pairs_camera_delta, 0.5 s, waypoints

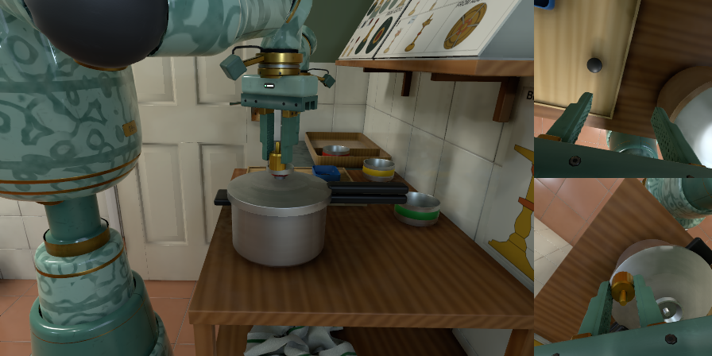R 17 -39 533, -1 95 32, -81 -20 55, 26. L 65 -106 828, -2 94 33, 0 33 -94, 70. Base. Camera 1207, 1 -94 -33

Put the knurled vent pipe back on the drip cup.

R: position x=+9 y=-18 z=+94 rotation rx=+0.2 ry=+0.1 rz=-0.2 grip=-26 | L: position x=+6 y=+66 z=+85 rotation rx=+0.3 ry=-0.1 rz=+0.0 | base forward=+0 left=+0 turn_left=+0.0
